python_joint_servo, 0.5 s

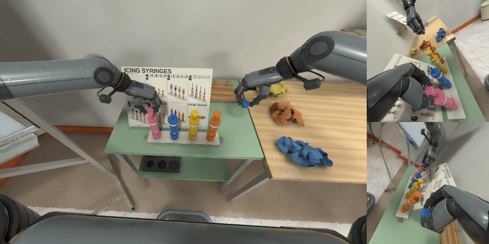R joints 63 93 -53 122 121 -57 -31, 498 -208 255, 0 0 -100, 33 94 0, 21, tips 17 28 123, 25 66 125, 6 65 124, -14 43 57. L joints 82 90 -83 128 112 -41 -23, 489 157 199, 1 -1 -100, -35 94 -1, 19, tips 16 -29 123, 25 -65 124, 6 -64 124, -14 -43 56. Torso joints 651. Base. Camera 122 3 599, 62 3 -79, 5 -100 0
right.servo_j([1.098, 1.628, -0.932, 2.125, 2.104, -0.998, -0.540])
right.gripper.move(0.021)
right.move_thumb(0.017, 0.028, 0.123)
right.move_index(0.025, 0.066, 0.125)
right.move_middle(0.006, 0.065, 0.124)
right.move_ring(-0.014, 0.043, 0.057)
left.servo_j([1.423, 1.573, -1.442, 2.236, 1.953, -0.717, -0.408])
left.gripper.move(0.019)
left.move_thumb(0.016, -0.029, 0.123)
left.move_index(0.025, -0.065, 0.124)
left.move_middle(0.006, -0.064, 0.124)
left.move_ring(-0.014, -0.043, 0.056)
torso.move(0.651)
base.move(0.000, 0.000, 0.000)

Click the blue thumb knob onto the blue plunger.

right.servo_j([1.153, 1.494, -0.951, 2.193, 1.939, -0.974, -0.306])
right.gripper.move(0.006)
right.move_thumb(0.018, 0.045, 0.118)
right.move_index(0.024, 0.056, 0.122)
right.move_middle(0.006, 0.057, 0.121)
right.move_ring(-0.013, 0.043, 0.057)
left.servo_j([1.431, 1.584, -1.424, 2.237, 1.982, -0.745, -0.412])
left.gripper.move(0.024)
left.move_thumb(0.016, -0.026, 0.124)
left.move_index(0.025, -0.068, 0.124)
left.move_middle(0.006, -0.066, 0.125)
left.move_ring(-0.013, -0.042, 0.056)
